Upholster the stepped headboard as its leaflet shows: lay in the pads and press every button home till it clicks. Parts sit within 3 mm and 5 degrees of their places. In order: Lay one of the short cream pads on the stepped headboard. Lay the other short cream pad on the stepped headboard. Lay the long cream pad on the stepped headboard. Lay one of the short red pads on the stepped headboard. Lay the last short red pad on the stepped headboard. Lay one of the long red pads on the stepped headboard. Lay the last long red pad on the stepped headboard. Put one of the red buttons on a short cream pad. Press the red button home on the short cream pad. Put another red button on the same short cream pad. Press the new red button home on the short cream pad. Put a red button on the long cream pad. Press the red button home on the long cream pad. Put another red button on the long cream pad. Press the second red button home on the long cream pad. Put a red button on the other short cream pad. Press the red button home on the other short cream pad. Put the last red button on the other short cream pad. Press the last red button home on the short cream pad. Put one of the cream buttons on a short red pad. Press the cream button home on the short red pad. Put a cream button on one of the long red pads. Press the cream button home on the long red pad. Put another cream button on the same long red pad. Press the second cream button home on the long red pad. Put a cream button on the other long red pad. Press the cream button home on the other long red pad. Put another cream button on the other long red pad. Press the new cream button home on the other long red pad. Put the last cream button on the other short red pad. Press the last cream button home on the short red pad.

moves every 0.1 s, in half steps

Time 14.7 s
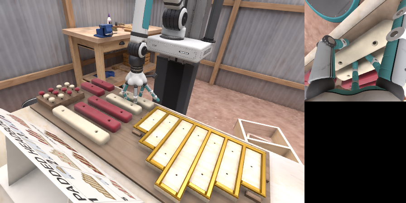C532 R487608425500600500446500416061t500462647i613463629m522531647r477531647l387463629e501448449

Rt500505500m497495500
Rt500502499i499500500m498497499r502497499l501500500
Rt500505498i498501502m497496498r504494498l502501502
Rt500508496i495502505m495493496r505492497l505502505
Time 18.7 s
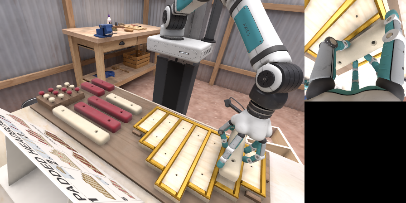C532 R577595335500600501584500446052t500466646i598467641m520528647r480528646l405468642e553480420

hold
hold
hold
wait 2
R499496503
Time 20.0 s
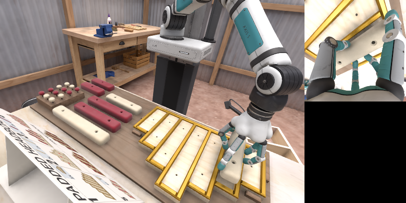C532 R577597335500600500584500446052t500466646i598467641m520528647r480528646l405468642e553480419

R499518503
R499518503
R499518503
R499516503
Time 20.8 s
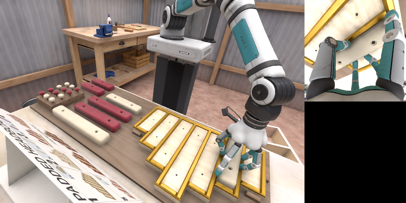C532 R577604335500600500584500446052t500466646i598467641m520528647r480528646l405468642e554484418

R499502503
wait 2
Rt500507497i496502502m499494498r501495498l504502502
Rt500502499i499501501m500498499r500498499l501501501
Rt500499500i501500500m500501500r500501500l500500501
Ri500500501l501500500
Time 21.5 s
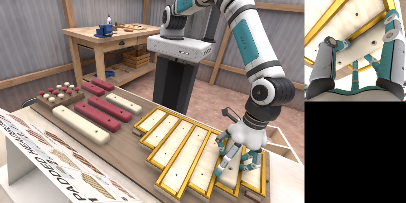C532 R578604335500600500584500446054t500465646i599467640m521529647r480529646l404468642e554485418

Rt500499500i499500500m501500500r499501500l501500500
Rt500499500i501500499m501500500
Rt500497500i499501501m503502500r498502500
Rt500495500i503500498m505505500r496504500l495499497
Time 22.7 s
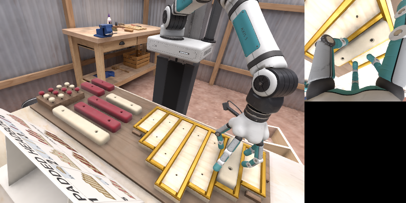C532 R576597337500600500583500444068t500458646i612463629m525534647r475534647l389464631e552478420

R427472556500530500500l497498497
R415484564500534500500
R414494566501536502500
R414498566501536502500l499500499
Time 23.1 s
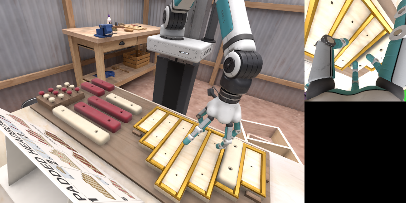C532 R558593350500600500566500425066t500459646i612463629m524533647r476533647l387463629e544464427

R414498566500536500500
R414498566500536500500
R414498566501536502500
R415498564503536501500
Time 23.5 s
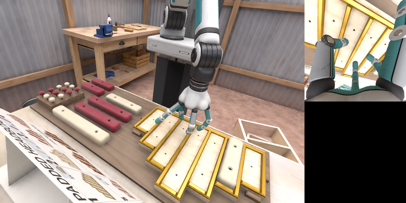C532 R539593364500600499542499409066t500459646i612463629m524533647r476533647l388463629e535455434

R415498564502536499500
R414500566500536500500
R414498566501536502500
R413498565501536502500
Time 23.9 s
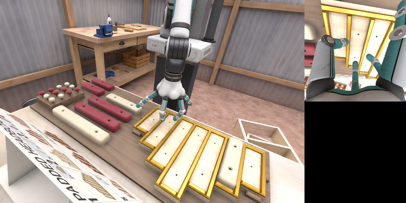C532 R520593378500600500515500401066t500459646i612463629m524533647r476533647l387463629e525449440

R413500565501536502500
R414500566500536500500
R413498565500536500500
R413498565501538502500
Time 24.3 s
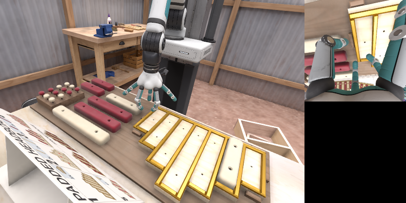C532 R503593391501600499490500400066t500459646i612463629m524533647r476533647l387463629e516445447

R415498564501536502500
R416500565501536502500
R416504565501536502500
R423510558501532502500
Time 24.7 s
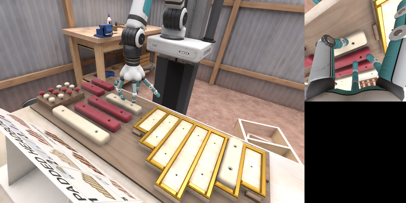C532 R482593407500600500459500409066t500459646i612463629m524533647r476533647l387463629e507444453

R436518548500526500500
R458524531500516500500
R479522516501508502500
R492514505501504502500
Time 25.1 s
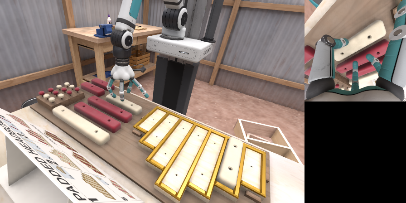C532 R472598414500600500447500415066t500459646i612463629m524533647r476533647l387463629e500446454

hold
hold
hold
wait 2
R501500502
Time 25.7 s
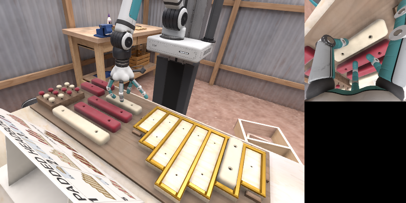C532 R472598414500600500447500415066t500459646i612463629m524533647r476533647l387463629e500446453

hold
R498500501
hold
hold
R498520501500502500500
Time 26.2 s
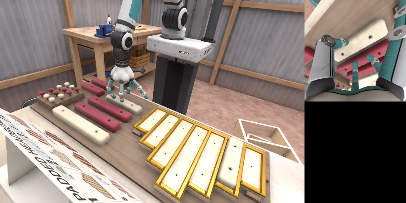C532 R472599414500600500446500416066t500459646i612463629m524533647r476533647l387463629e500446453

R498538501500504500500
R497540499
R497534499
R498524501
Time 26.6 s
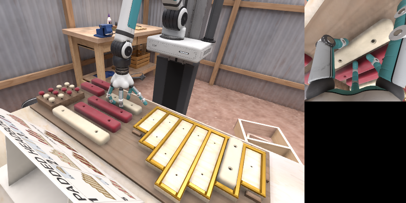C532 R472608414500600500445500416066t500459646i612463629m524533647r476533647l387463629e496452448

R499514503
hold
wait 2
Rt500503500m498497500r502497500
Rt500504500m497496500r503495500
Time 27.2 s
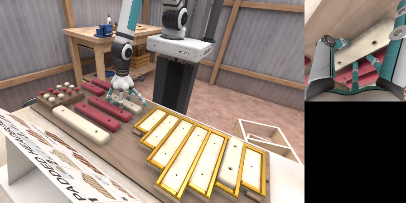C532 R472609414500600500445500416064t500460646i612463629m524533647r477533647l387463629e495453447

Rt500504500m497496500r503495500
Rt500504500m497496500r503495500
Rt500502500m499499500r501499500
Rt500503499i499501501m498497499r502497499l501500501
Rt500506498i496502504m496495498r504495498l504502504
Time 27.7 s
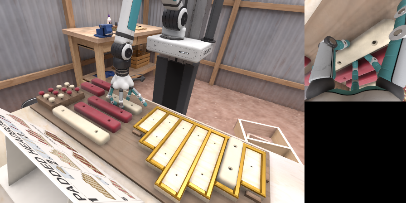C532 R472609414500600500445500416055t500464646i612463629m521529647r479528647l387463629e495453447

Rt500509497i494502505m495493497r505493497l506502505
Ri494502505r505493497l506502505
Rt500509497i494502505r505492497l506502505
Ri494502505l506502505
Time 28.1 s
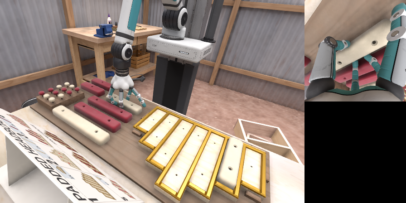C532 R472609414500600500445500416052t500465646i606466635m520527646r480527646l394466635e495453447

Ri494502504m496494498l506502505
Ri494502504l506502504
R498488501i494502504l503501502
R498468501i493502504
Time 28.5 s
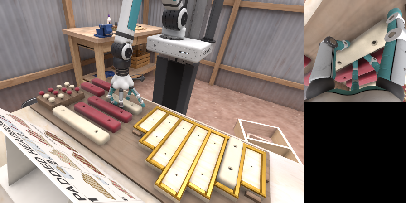C532 R472608414500600500445500416052t500466646i601467638m520527646r481527646l399467639e496452448

R503448501500498500500l504501503
R510436496500492500500i493502504
R516442485500484500500i494503504l503501502
R529460475500472500500i494503504m497493498l501501501
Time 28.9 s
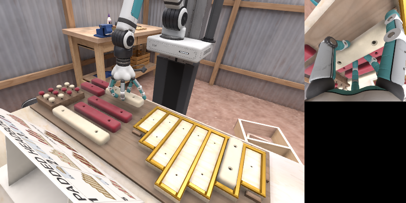C532 R474596412500600500451500413052t500466646i598468640m520527646r480527646l400467640e502445454

R536476467500466500500
R539486468502464499500
R538494466501464497500
R536498467499464498500
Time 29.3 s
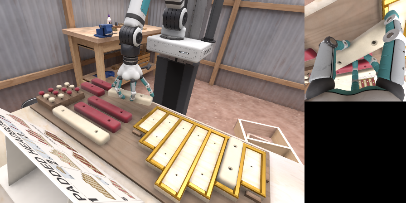C532 R483592404500600500476500403052t500466646i598468641m520527646r480527647l399467639e508444453

R537500469500464500500
R539498468500464500500
R538498466499464498500
R538498466499464498500
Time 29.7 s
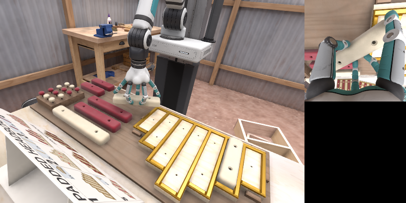C532 R491592397500600500504500400052t500466646i598468641m520527646r480527647l399467639e512445449

R539500468499466498500
R539500468499466498500
R537498469500464500500
R536498467500464500500i494503504r504492497
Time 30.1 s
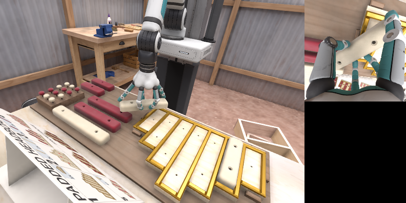C532 R500592389500600501531501405052t500466646i598468641m520527646r480527647l399467639e516446445

R539498468499464498500
R539498468499464498500
R539498468498464501500i496502503
R539500468498466501500
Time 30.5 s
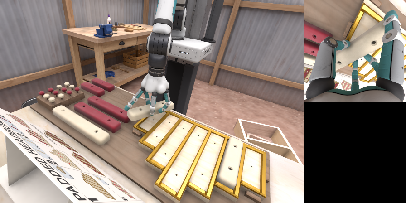C532 R509592381500600500557500418052t500466646i598468641m520527646r480527646l399466639e521448442

R537500469499466498500i497501502m498493497r504492497
R536500467499464498500i499501501
R536504470500466500500
R533508474500470500500i500501500m498493498
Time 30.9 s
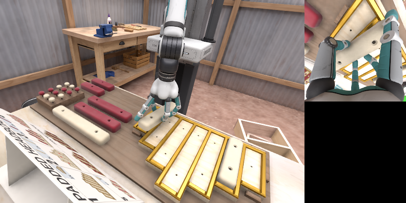C532 R517593375500600500575500433052t500465646i598467641m520527646r480527646l399466639e525451438

R525510479499476498500t500510496i501500499
R516514488499486498500
R507512496500492500500i498502501r503493498
R502504499i496502502m497493498
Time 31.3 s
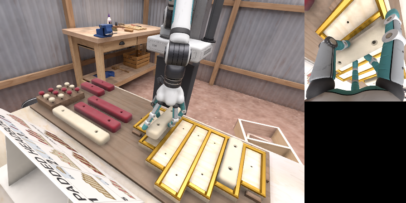C532 R522596371500600500584500446052t500466646i599467640m520527646r480527646l399467639e526454435

Ri495503503
R499498503i494503503r503492497
hold
Ri494503504
hold
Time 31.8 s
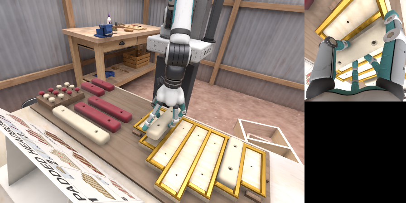C532 R522596371500600500584500446052t500466646i597468641m520527646r480527647l399467639e526454434

R499506503
R499516503
R498520501i496502502
R498518501
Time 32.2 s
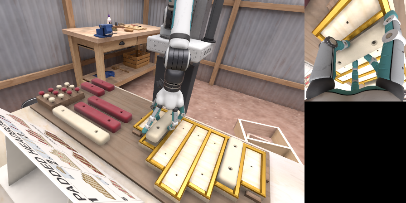C532 R522600370500600500584500446052t500466646i597468641m520527646r480527647l399467639e526456433

R499516503
R499514503i494503503
R498512501
R499510503
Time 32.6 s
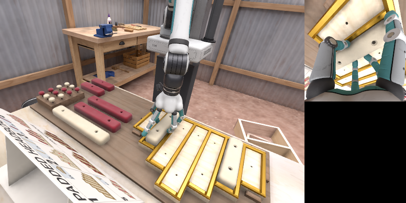C532 R522603370500600500584500446052t500466646i597468641m520527646r480527647l399467639e526458431

R499506503
R499502503
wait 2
Rt500505499i497501502m499496499r502496499l500501500
Rt500499500i501500500m500499500r500499500l500499500
Ri499500500m500501500r500501500l500499500
Ri499500500m501501500r499501500l499500500
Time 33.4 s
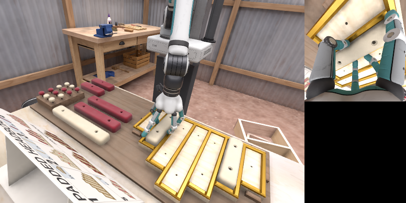C532 R522604370500600500584500446054t500464647i598467640m520528647r480528647l399466639e526459430

R499500503t500499500
Rm501501500r499501500
Rt500495500i500501500m504504500r497504500
Rt500495500i508499496m504505500r496505500l498500499
Ri508499495l492499494
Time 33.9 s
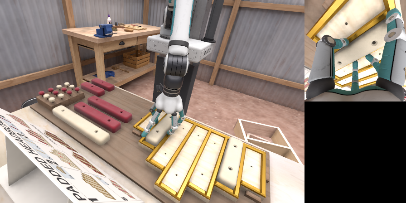C532 R522604371500600500584500446065t500459647i602467638m524533647r476532647l398466638e526459430

Ri513497490l492498493
Rt500499500i508497493l491497492
Rr499501500l493498494
R498496501i503499498l493498494
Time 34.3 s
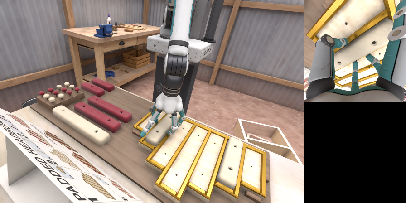C532 R522604371500600500584500446068t500458647i611464630m524534647r475534647l390464632e526459430

R498488501r499501500l496499496
R497472502500502500500
R489452502500506500500
R471450502500514500500t500501500i501499499m500499500r501499500l497499497
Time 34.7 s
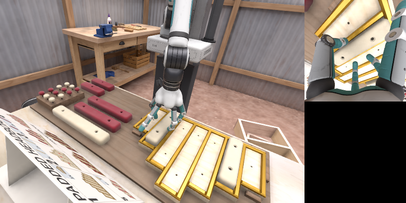C532 R521598370500600500583500445068t500458647i612464630m524534647r475534647l390464632e526455433

R447464503500526500500
R433482502500534500500
R428492503500536500500i501500499
R428496503500536500500
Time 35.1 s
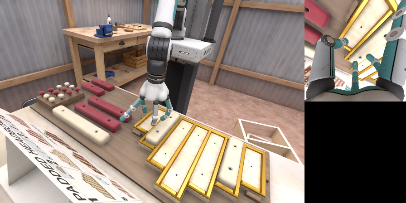C532 R505593371500600500565500424066t500459647i612463630m524533647r476533647l388464630e519453436

R428498503500536500500
R428498503500536500500
R428498503498536501500
R428498503498536501500
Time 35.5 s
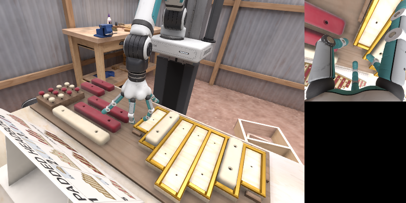C532 R489593371500600500542500409066t500459647i611464631m524533647r476533647l388464630e512455436

R428498503500536500500
R429500505501536502500
R428500503501536502500
R428498503498534501500
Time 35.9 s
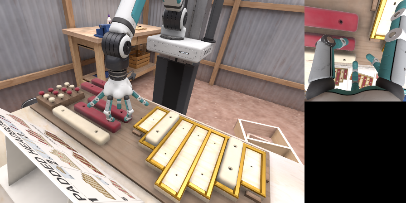C532 R474593371500600500515500401066t500459647i611464631m524533647r476533647l388464630e504458437

R429498505500534500500
R428498503500536500500
R428498503498536501500
R429500505498536501500
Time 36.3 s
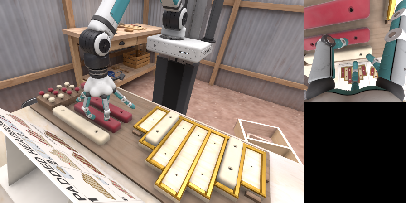C532 R458593371500600500487500401066t500459647i611464631m524533647r476533647l388464630e496462437

R428498503501536502500
R428500503501536502500
R430502502498536501500
R434508504500534500500
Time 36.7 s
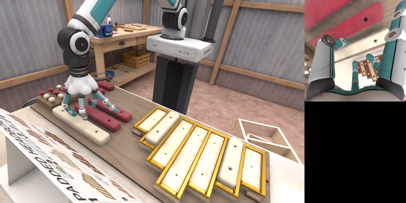C532 R442594372500600500460500408066t500459647i611464631m524533647r476533647l388464630e489467437

R440514503500530500500
R454518503498522501500
R471520502498514501500
R487516501
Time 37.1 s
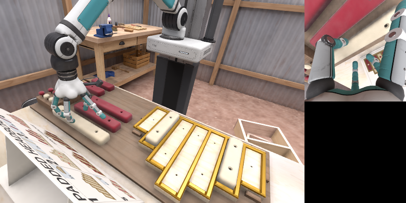C532 R433598372500600500447500415066t500459647i611464631m524533647r476533647l388464630e483474436

R497508502500502500500
hold
hold
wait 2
R499518503
